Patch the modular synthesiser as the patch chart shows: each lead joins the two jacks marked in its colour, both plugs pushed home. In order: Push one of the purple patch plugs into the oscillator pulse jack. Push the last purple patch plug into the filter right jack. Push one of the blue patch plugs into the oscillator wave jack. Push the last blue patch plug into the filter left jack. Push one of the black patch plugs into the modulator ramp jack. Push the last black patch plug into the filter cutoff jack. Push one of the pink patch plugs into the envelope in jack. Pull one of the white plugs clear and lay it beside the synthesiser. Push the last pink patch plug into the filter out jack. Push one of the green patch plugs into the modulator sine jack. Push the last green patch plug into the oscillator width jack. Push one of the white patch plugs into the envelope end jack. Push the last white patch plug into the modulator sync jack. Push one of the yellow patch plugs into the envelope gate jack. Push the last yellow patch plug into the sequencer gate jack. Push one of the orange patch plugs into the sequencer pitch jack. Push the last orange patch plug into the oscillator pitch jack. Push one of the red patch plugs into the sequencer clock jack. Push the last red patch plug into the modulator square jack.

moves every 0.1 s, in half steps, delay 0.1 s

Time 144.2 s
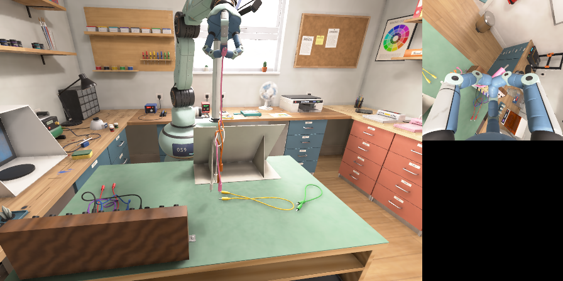C522 R509497376497572431412465467001t500491633i506503629m492506633e472463497

hold
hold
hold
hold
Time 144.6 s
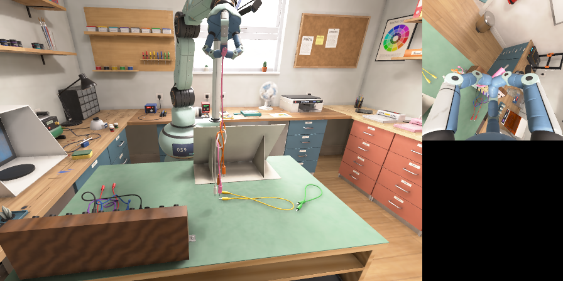C522 R509497376497572431412465467001t500491633i506503629m492506633e472463497

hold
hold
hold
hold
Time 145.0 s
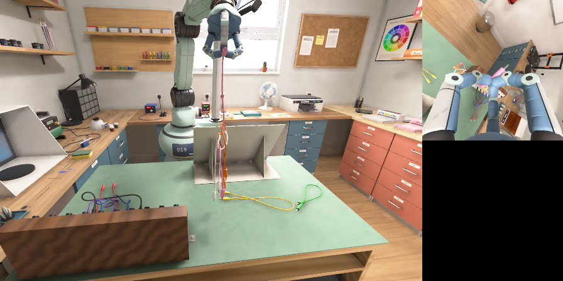C522 R509497376497572431412465467001t500491633i506503629m492506633e472463497

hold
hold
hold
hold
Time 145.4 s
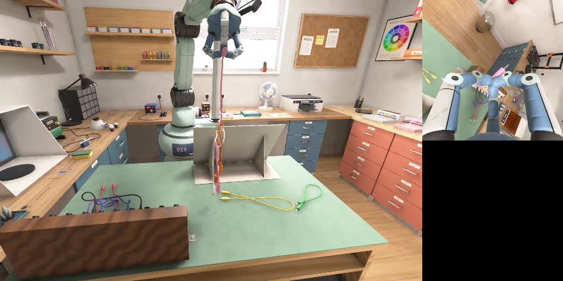C522 R509497376497572431412465467001t500491633i506503629m492506633e472463497

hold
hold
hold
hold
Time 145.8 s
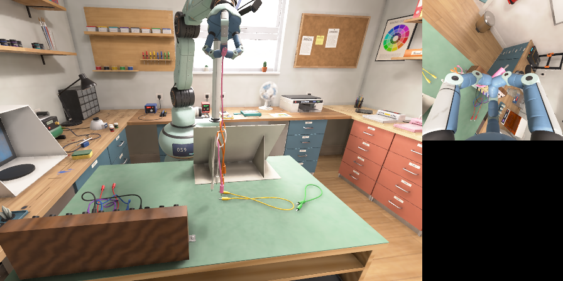C522 R509497376497572431412465467001t500491633i506503629m492506633e472463497

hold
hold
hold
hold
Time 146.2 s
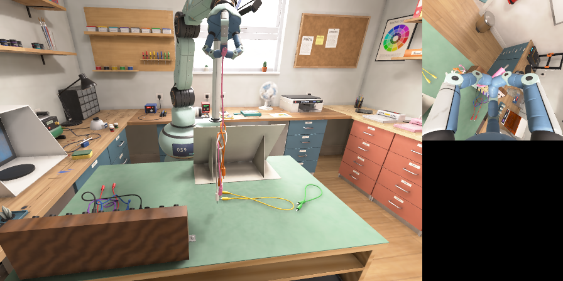C522 R509497376497572431412465467001t500491633i506503629m492506633e472463497

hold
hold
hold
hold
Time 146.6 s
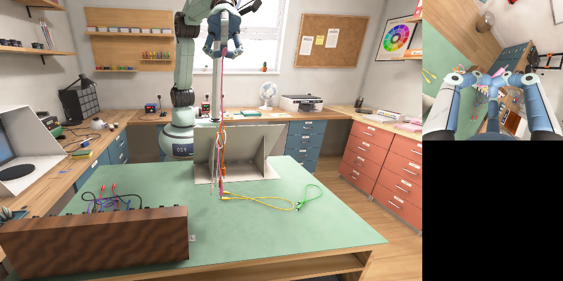C522 R509497376497572431412465467001t500491633i506503629m492506633e472463497

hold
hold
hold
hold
